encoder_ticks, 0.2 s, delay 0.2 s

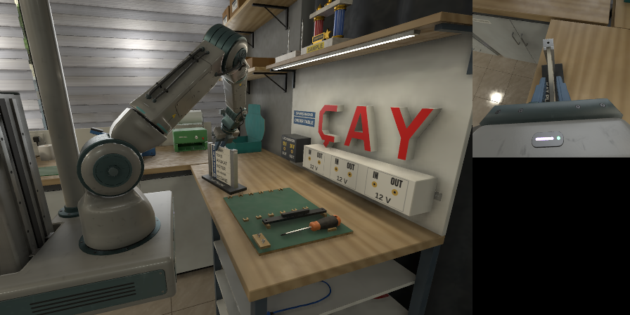R joints -16 46 45 95 11 31 107, 390 527 1059, -22 60 -76, 94 34 -1, 20. Torso joints 607. Base. Camera 193 -513 1285, 25 93 -25, 96 -27 -2
1870,2570,2559,3124,2168,2398,3267,20,607,0,0,2048

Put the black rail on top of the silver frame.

1873,2550,2562,3120,2175,2417,3273,20,607,0,0,2048
